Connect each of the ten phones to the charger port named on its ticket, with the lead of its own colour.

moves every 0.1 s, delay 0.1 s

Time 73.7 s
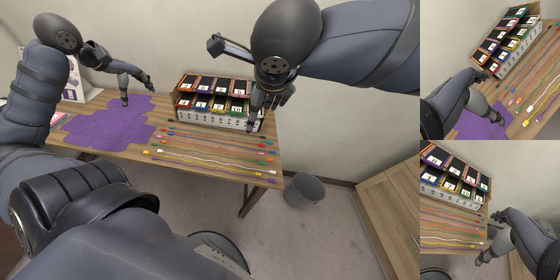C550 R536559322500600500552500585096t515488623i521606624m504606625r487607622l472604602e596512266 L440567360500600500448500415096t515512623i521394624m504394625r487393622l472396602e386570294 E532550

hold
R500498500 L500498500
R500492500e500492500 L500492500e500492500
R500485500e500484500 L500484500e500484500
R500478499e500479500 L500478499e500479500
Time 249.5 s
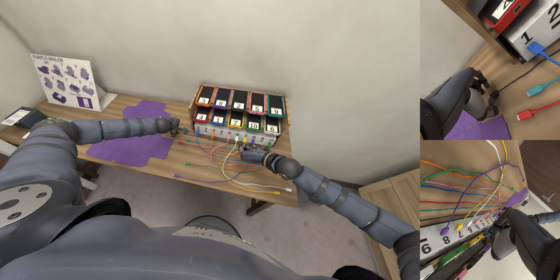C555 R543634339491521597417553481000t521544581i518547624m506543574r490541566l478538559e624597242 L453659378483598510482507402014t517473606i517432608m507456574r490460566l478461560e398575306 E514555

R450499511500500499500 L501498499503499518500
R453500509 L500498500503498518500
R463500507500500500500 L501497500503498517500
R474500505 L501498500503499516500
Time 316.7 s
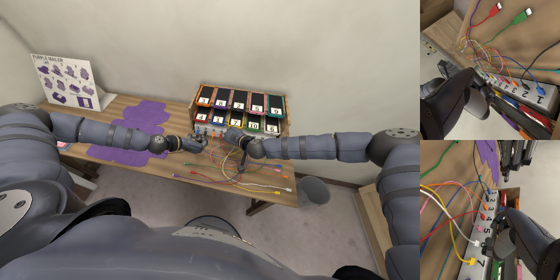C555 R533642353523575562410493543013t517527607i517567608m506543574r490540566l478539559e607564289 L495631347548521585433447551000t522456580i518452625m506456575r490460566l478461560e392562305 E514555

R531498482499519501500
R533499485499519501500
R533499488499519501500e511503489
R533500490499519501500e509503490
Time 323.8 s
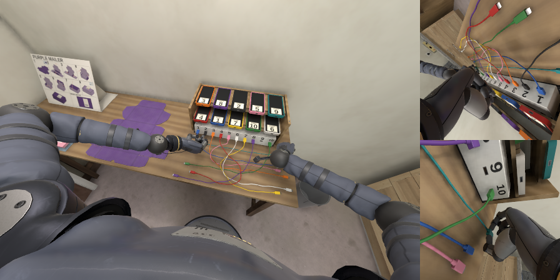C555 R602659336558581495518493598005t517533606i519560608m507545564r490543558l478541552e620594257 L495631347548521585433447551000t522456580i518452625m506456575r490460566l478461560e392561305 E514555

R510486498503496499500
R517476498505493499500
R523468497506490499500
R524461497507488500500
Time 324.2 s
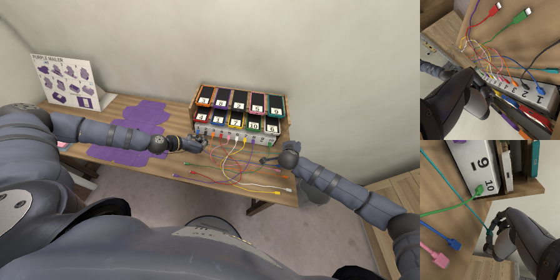C555 R606654336559581501513490599005t517533606i519560608m507545564r490543558l478541552e624594250 L495631347548521585433447551000t522456580i518452625m506456575r490460566l478461560e392562305 E514555

R521458498508486500500
R514457500509485500500
R508457502510484501500
R504458503511484502500
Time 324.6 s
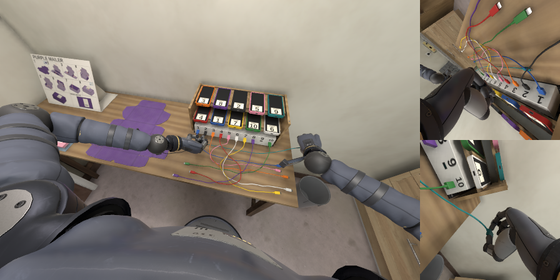C555 R615634336557579525490477597005t517533606i519560608m507545564r490543558l478541552e635581239 L495631347549521585433447551000t522456580i518452625m506456575r490460566l478461560e392562305 E514555

R503459503511484502500t499502499i500495498m500500501e513470476
R502460502510484502500t499503498i500494497m500499500r500500499
R501460503510483503500t499504498i501493497m500500499
R501461504510483504500t500501499i501495498l501501499
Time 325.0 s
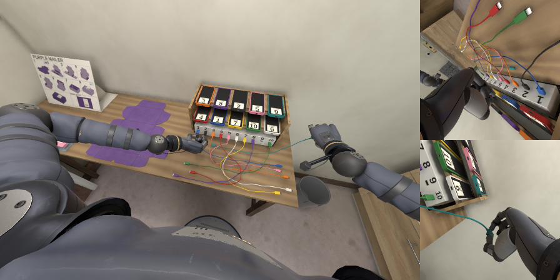C555 R615617338545575549469462587004t516533606i518560608m507544564r490543557l478541552e640569228 L495631347548521585433447551000t522456580i518452625m506456575r490460566l478461560e392562305 E514555

R501461504510484505500t500502498i501495497
R501461503509484506500t500503498i501494497
R500462503509484506500t500502498i501495497
R499463504509484506500t500503498i501494497
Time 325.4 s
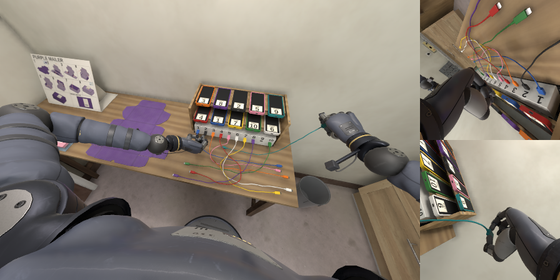C555 R615600341526569568453448571004t516533606i518560608m507545564r490543557l478542551e642560219 L495631347548521585433447551000t522456580i518452625m506456575r490460566l478461560e392562305 E514555

R497466504508484506500t500502498i501495497
R497467505507484507500t500501499i501495498l500499501
R497467505507484508500m500500501
R497466505507484508500r500500501
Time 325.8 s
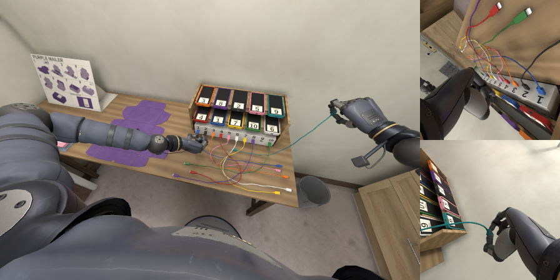C555 R613585343503562578445436553005t516533606i518560608m507545564r490543557l478541552e642560216 L495631347548521585433447551000t522456580i518452625m506456575r490460566l478461560e392562305 E514555

R496465504507484508500
R495465505507484509500
R494466505506484510500
R494467506505484510500
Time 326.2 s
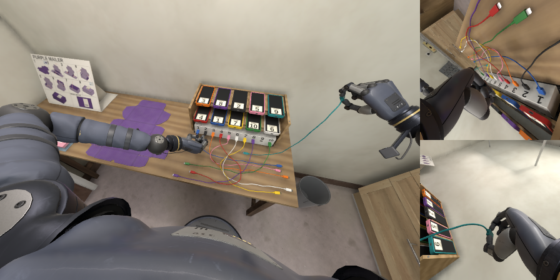C555 R610570345476553581443424533005t516532606i518559608m507545564r490542558l478541552e641566220 L495631347548521585433447551000t522456580i518452625m506456575r490460566l478461560e392562305 E514555

R494467506505484510500
R494466505504484510500
R493466505503485509500
R492469504503488508500
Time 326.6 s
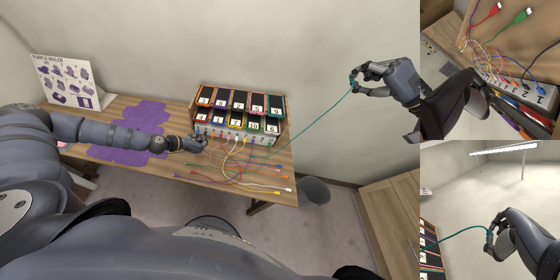C555 R607555347451543576450415515005t516532606i518559608m507545564r490542558l478541552e640570231 L495631347548521585433447551000t522456580i518452625m506456575r490460566l478461560e392562305 E514555

R492473504502490506500
R493476503501492505500
R493478503501493505500
R493479503501494505500
